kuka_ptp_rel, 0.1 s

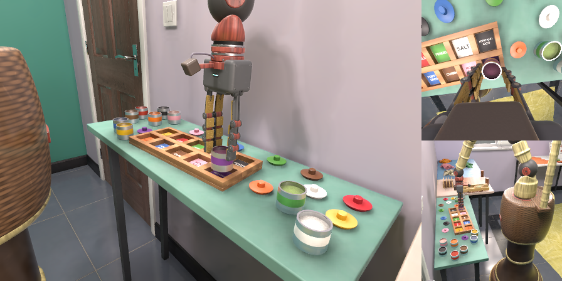R joints 30 27 37 91 0 25 -30, 499 -269 79, 0 0 -100, 0 -100 0, 49. Torso joints 325. Camera 184 -646 275, 56 75 -35, 81 -59 4

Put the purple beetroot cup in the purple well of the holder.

PTP_REL {A1 -0.01, A2 0.45, A3 0.21, A4 -0.21, A5 -0.01, A6 -0.45, A7 0.01}
GRIP(44.9)
